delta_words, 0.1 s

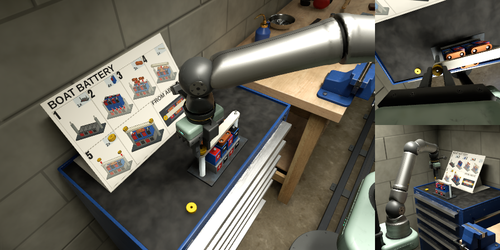R 2 514 406, 0 100 0, 75 0 67, 26. Camera 1603, -5 72 69, 100 7 0

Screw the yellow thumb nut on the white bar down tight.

R left 1 away 1 cw 29 close 25
